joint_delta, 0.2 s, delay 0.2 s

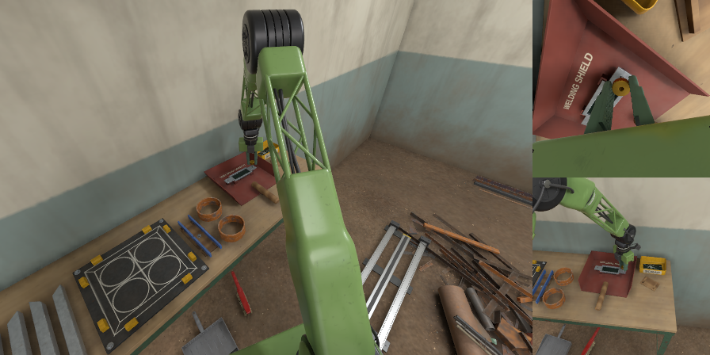R joints 5 44 97 0 39 -166, 896 -72 863, 0 0 -100, -32 -95 0, 25. Torso joints 591. Base. Camera 21 166 1523, 73 -26 -64, -34 -94 0

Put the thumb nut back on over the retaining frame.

R500501501500498502494 B500500500
